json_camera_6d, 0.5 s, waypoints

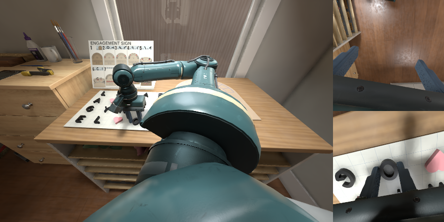R -140 41 501, 2 76 65, -100 -3 6, 33. L -386 140 -69, 0 76 65, -31 61 -73, 110. Base. Head -72 40. Camera 1198, 0 -76 -64
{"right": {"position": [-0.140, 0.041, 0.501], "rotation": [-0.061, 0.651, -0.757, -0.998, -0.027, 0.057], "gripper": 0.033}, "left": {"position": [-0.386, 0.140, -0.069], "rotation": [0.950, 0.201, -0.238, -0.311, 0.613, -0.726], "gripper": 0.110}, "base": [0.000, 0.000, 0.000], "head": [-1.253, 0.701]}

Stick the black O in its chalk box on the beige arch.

{"right": {"position": [-0.137, 0.026, 0.496], "rotation": [-0.047, 0.651, -0.758, -0.999, -0.023, 0.043], "gripper": 0.000}, "left": {"position": [-0.386, 0.140, -0.069], "rotation": [0.950, 0.200, -0.238, -0.311, 0.613, -0.726], "gripper": 0.110}, "base": [0.000, 0.000, 0.001], "head": [-1.253, 0.701]}
